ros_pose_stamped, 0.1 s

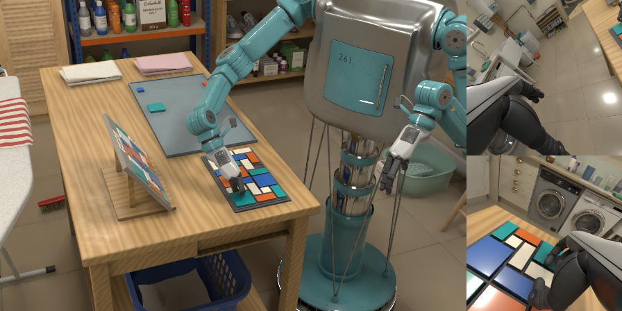R 508 -133 863, -29 13 -95, 50 87 -4, 15, tips 18 26 107, 18 66 108, 7 45 63. L 361 252 1006, -3 0 -100, -100 0 3, 96, tips 15 12 123, 21 -106 124, 4 -106 125. Base. Camera 1524 619 1782, -67 -51 -54, -62 78 3
right_pose: {position: {x: 0.5079, y: -0.1325, z: 0.8634}, orientation: {x: -0.256, y: -0.953, z: -0.023, w: 0.158}}
right_gripper: {position: 0.0149}
right_thumb: {thumb_x: 0.0176, thumb_y: 0.0256, thumb_z: 0.1070}
right_index: {index_x: 0.0176, index_y: 0.0664, index_z: 0.1081}
right_middle: {middle_x: 0.0067, middle_y: 0.0445, middle_z: 0.0629}
left_pose: {position: {x: 0.3607, y: 0.2518, z: 1.0057}, orientation: {x: 0.707, y: -0.707, z: -0.008, w: 0.011}}
left_gripper: {position: 0.0960}
left_thumb: {thumb_x: 0.0151, thumb_y: 0.0120, thumb_z: 0.1231}
left_index: {index_x: 0.0212, index_y: -0.1057, index_z: 0.1242}
left_middle: {middle_x: 0.0041, middle_y: -0.1062, middle_z: 0.1253}
base: {forward: 0.0000, left: 0.0000, turn_left: 0.000}

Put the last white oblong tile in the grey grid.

right_pose: {position: {x: 0.5080, y: -0.1324, z: 0.8736}, orientation: {x: -0.266, y: -0.951, z: -0.025, w: 0.157}}
right_gripper: {position: 0.0191}
right_thumb: {thumb_x: 0.0172, thumb_y: 0.0226, thumb_z: 0.1070}
right_index: {index_x: 0.0166, index_y: 0.0709, index_z: 0.1081}
right_middle: {middle_x: 0.0067, middle_y: 0.0441, middle_z: 0.0653}
left_pose: {position: {x: 0.3607, y: 0.2518, z: 1.0058}, orientation: {x: 0.707, y: -0.707, z: -0.008, w: 0.011}}
base: {forward: -0.0001, left: -0.0002, turn_left: 0.000}
